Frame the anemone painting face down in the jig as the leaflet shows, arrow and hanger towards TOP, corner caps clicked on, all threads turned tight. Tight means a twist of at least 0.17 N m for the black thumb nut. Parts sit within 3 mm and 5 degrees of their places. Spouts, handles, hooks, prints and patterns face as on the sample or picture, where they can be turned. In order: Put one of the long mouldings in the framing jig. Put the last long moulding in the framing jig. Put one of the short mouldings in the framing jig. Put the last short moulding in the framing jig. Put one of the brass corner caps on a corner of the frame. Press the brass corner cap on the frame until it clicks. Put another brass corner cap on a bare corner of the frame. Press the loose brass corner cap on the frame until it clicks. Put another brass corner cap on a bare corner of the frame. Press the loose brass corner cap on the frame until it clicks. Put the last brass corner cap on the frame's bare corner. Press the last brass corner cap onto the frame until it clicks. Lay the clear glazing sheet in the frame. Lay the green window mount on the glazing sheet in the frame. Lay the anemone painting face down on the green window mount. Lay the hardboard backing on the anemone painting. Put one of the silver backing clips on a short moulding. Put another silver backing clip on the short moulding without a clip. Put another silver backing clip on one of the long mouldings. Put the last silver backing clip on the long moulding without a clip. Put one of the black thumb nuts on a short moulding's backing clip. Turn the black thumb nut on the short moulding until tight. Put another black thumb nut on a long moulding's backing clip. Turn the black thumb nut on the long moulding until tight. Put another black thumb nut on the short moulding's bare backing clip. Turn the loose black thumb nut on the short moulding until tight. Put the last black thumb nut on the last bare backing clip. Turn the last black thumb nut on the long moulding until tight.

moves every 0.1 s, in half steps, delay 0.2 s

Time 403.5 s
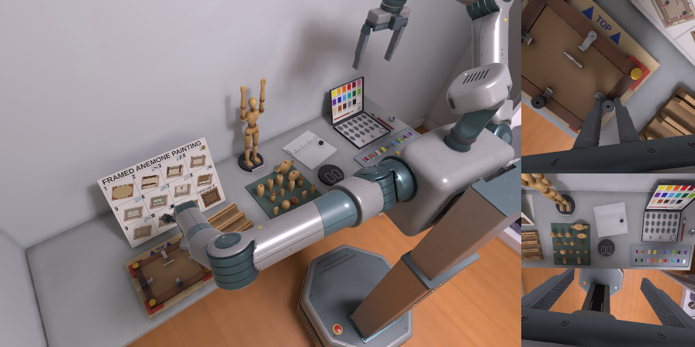C550 R594636491500600500588500547128e676587509 L449773379500600500519500598024e490659321

L502498500500654500500
L502498500500654500500
L502498500500654500500e500506498
L504498500500654500500
L504498500500654500500
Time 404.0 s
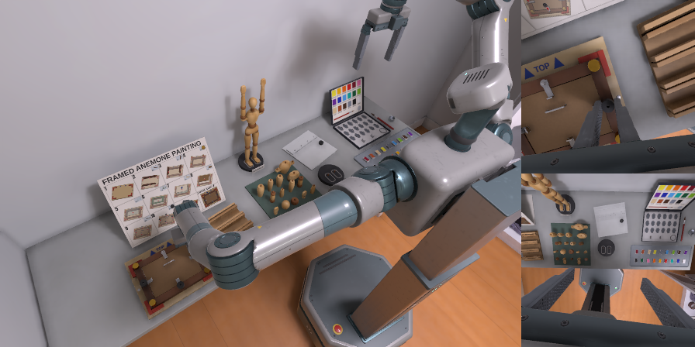C550 R594636491500600500588500547128e676587509 L449773379500600500594500533024e490659321

L504498500500654500500
L504498500500654500500
L504498500500654500500
L504498500500654500500
L504498500500654500500
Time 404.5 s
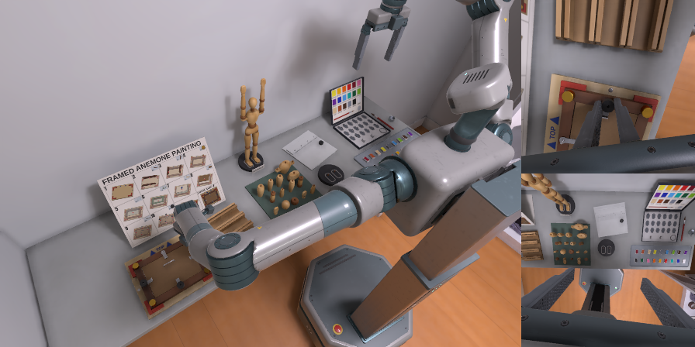C550 R594636491500600500588500547128e676587509 L449773379500600500577500436024e490659321

L504498500500654500500
L504498500500654498500e500506498
L504498500500646498500
L504498500500608498500
L504498498500564500500
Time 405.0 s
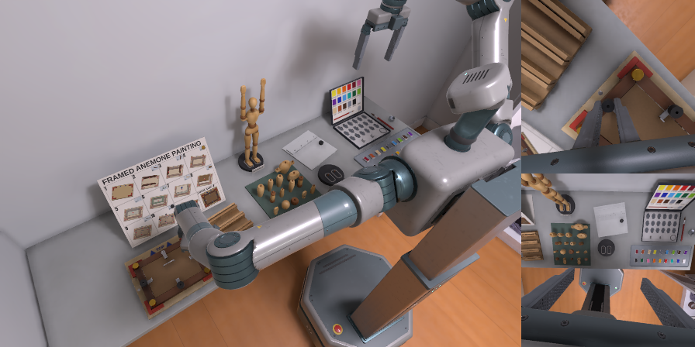C550 R594636491500600500588500547128e676587509 L449773379500600500484500401024e490659321

hold
hold
hold
hold
L504498498500500500510
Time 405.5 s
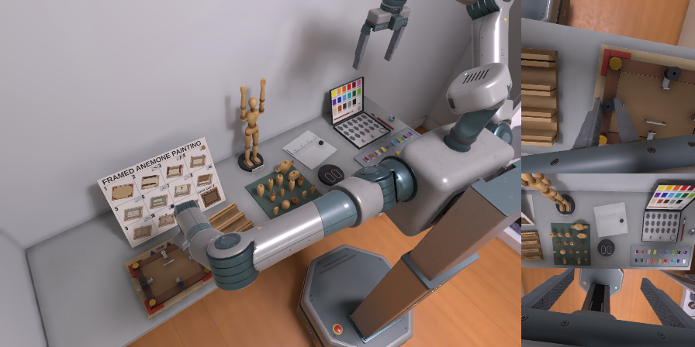C550 R594636491500600500588500547128e676587509 L449773379500600500441500420024e490659321

hold
hold
hold
L502496500500492500500
L502496500500456500500
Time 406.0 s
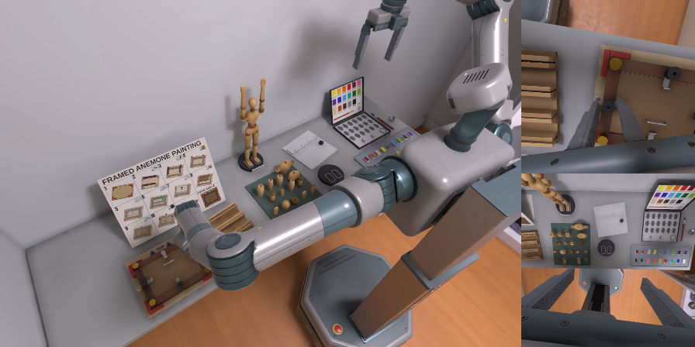C550 R595636491500600500588500547128e676587509 L449773379500600500440500420034e490659321

L502496500500412500500
L502498500502378500500
L502498498502362500500
L502498498500356500500
L502496498500354500500
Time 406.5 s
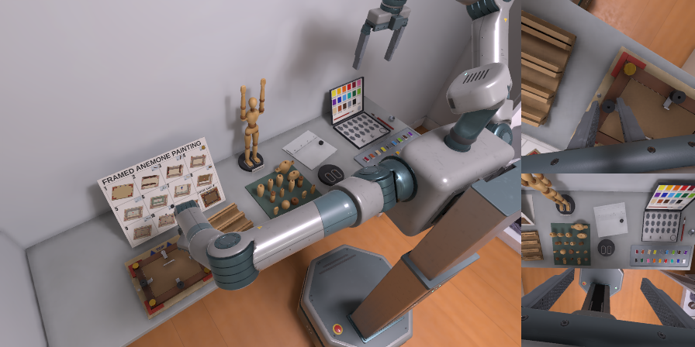C550 R594636491500600500588500547128e676587509 L449773379500600500481500402034e490659321

L502496500500354500500
L502498500500354500500e500506498
L502498500500354500500
L502498500500354500500
L502498500500354500500
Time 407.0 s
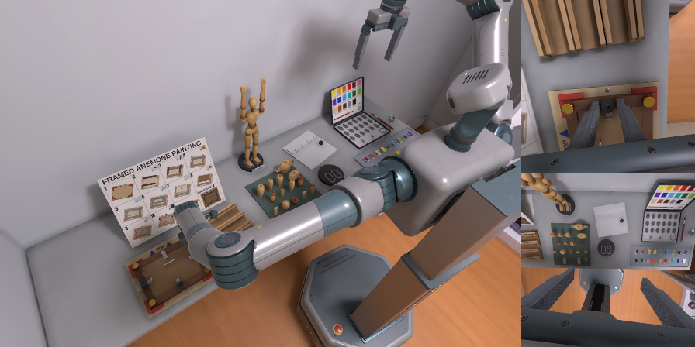C550 R594636491500600500588500547128e676587509 L449773379500600500570500429034e490659321

L502498498500352500500
L502496500500352500500
L502496500500352500500
L502496500500354500500
L502498498500354500500
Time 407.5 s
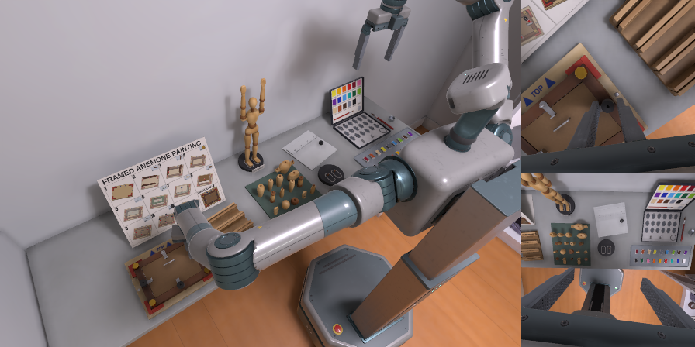C550 R594636491500600500588500547128e676587509 L449773379500600500598500520034e490659321

L502498498500354500500e500506498
L502498500500354500500
L502496500500354500500
L502498500500354500500
L502498498500352500500
